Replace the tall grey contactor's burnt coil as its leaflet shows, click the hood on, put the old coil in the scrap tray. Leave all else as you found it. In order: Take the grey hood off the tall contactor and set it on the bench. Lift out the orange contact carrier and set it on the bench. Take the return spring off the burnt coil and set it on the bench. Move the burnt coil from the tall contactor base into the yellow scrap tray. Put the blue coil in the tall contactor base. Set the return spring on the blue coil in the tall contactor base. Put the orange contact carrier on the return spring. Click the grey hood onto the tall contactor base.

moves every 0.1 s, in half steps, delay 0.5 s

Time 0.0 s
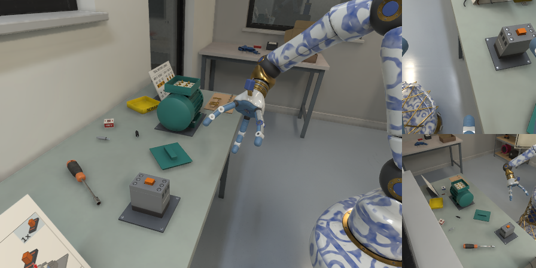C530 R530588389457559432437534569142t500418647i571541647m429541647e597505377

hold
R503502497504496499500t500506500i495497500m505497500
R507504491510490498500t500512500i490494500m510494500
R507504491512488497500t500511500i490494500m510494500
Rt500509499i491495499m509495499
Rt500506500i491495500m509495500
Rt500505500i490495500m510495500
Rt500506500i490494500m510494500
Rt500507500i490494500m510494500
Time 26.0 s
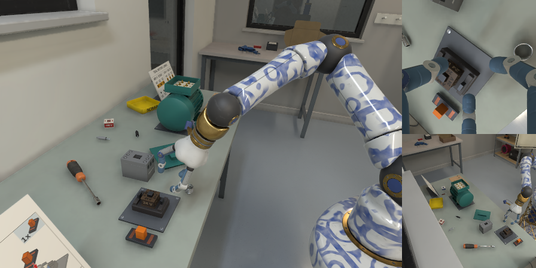C530 R491615378453587514584549478055t500464647i531518647m469518647e587533409

hold
hold
hold
R495514504
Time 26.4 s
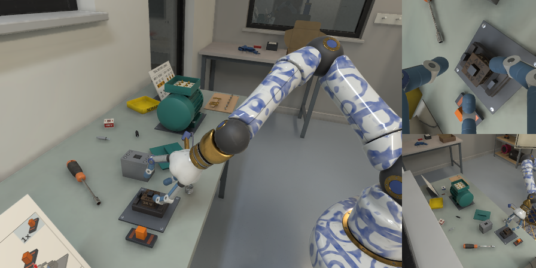C530 R482616369432571518569570481055t500464647i531518647m469518647e580535407

R490526506
R481532507
R477532507
R479528506
R484522504t500503500i497498500m503498500
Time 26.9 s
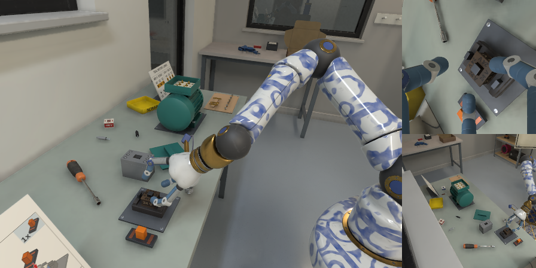C530 R482616369431570518568571481055t500464647i531518647m469518647e580536407

R491510504t500505500i495497500m505497500
R496504501t500505500
Rt500505500i495497500m505497500
Rt500505500i495497500m505497500
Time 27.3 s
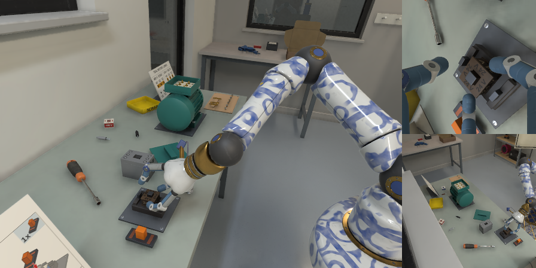C530 R478622370431570518568571481055t500464647i531518647m469518647e576541408

Rt500505500i495497500m502499500
Rt500505500i499500500m500500499
Rt500505500
Rt500505500
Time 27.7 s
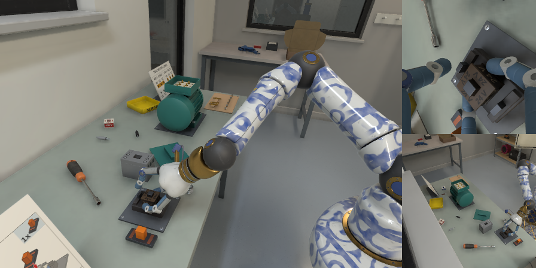C530 R476625371431570518568571481047t500469647i527516647m473516647e573543408

Rt500505500m501500500
Rt500505500m500501500
Rt500505500
Rt500505500
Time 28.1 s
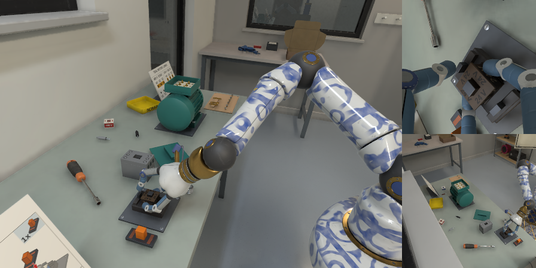C530 R476625371431570518568571481039t500475647i524514647m474515647e573544408

Rt500505500
Rt500505500
Rt500501500i498499500m501500500
Rt500504497i492495497m507496498
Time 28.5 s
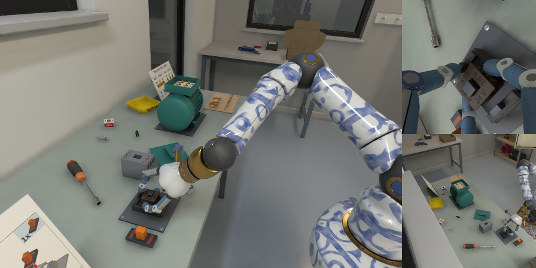C530 R476625371431570518568571481036t500481647i524514647m473515647e573544408

Rt500509495i486491494m513492495
Rt500513493i482489491m517490493
R500496500t500512494i483491492
R499480498
R499460498t500510495
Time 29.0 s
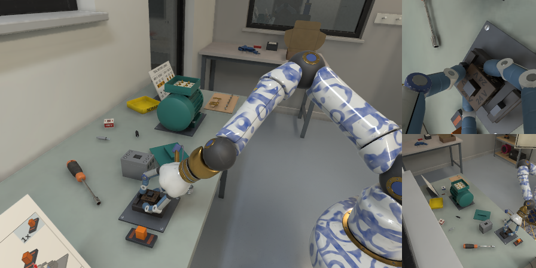C530 R476625371431570518568571481032t500486647i523514647m474515647e573543408

R502446499499502498500
R500440500496508495500m516492493
R500434500493516492500
R499430503492524490500e504464473
R497430508489530489500e499472475
